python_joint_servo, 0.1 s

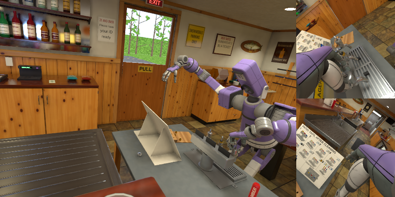R joints 17 116 36 74 118 -71 -6, 523 -452 424, 12 7 -99, 98 12 12, 96, tips 15 -12 123, 21 106 124, 4 106 125, -13 107 122. L joints 131 62 -95 105 123 -68 -50, 467 181 181, -1 1 -100, -4 100 1, 23, tips 15 -24 124, 25 -62 126, 5 -62 125, -10 -42 56. Torso joints 355. Base. Camera 1318 645 670, -46 -83 -30, -89 45 12
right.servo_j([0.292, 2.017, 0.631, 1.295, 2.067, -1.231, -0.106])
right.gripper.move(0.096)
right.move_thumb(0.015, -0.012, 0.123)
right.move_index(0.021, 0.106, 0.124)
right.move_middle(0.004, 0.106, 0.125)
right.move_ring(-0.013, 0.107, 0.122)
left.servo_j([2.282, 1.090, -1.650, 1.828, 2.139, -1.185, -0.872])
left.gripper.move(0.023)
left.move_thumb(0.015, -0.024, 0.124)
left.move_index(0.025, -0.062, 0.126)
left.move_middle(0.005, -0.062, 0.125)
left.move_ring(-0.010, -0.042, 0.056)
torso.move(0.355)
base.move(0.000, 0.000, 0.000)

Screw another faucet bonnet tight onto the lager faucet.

right.servo_j([0.291, 2.014, 0.630, 1.296, 2.067, -1.230, -0.106])
left.servo_j([2.220, 0.922, -1.589, 1.616, 2.257, -1.512, -1.375])
left.gripper.move(0.009)
left.move_thumb(0.018, -0.050, 0.116)
left.move_index(0.022, -0.048, 0.121)
left.move_middle(0.006, -0.051, 0.120)
left.move_ring(-0.010, -0.042, 0.057)
torso.move(0.356)
